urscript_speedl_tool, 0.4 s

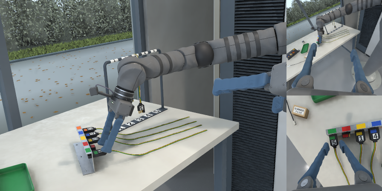R -153 436 912, -41 90 -14, -33 0 94, 38. L 197 194 585, -32 38 87, 91 38 17, 124. Camera 515, -2 29 96, 100 7 0

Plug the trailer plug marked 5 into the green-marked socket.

speedl(in_tool([0.011, 0.000, -0.145, 0.00, 0.00, 0.00]), a=5) # right
rq_move(178) # right
speedl(in_tool([0.000, 0.000, 0.000, 0.00, 0.00, 0.00]), a=5) # left
rq_move(0) # left
